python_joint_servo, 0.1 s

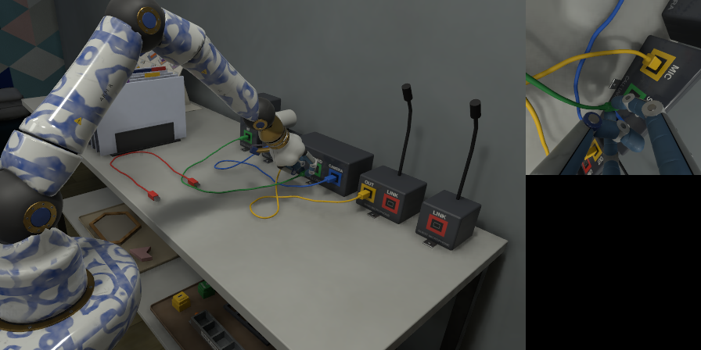R joints -16 38 -16 97 49 6 -38, 718 37 56, 67 0 -75, 75 -4 67, 18, tips 0 28 102, 10 0 143, -11 1 143. Torso joints 438. Base. Camera -18 -616 513, 60 67 -44, 75 -65 4
arm.servo_j([-0.279, 0.672, -0.276, 1.686, 0.862, 0.110, -0.663])
arm.gripper.move(0.018)
arm.move_thumb(0.000, 0.028, 0.102)
arm.move_index(0.010, 0.000, 0.143)
arm.move_middle(-0.011, 0.001, 0.143)
torso.move(0.438)
base.move(0.000, 0.000, 0.000)

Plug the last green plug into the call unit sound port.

arm.servo_j([-0.345, 0.703, -0.376, 1.641, 0.853, 0.196, -0.617])
arm.gripper.move(0.017)
arm.move_index(-0.011, -0.002, 0.130)
arm.move_middle(0.009, -0.003, 0.131)
